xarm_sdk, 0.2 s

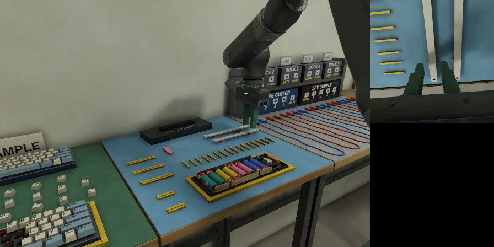R 616 -179 42, 0 0 -100, 100 0 0, 26. Base. Camera 17 410 337, 82 -46 -34, -50 -87 -2
arm.set_servo_cartesian([615.5, -179.0, 42.0, -180.0, 0.0, 89.9])
arm.set_gripper_position(202)
base.move(0.0, 0.0, 0.0)

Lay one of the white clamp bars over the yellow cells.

arm.set_servo_cartesian([616.2, -175.5, 32.0, -179.9, 0.0, 89.4])
base.move(0.1, 0.1, 0.0)
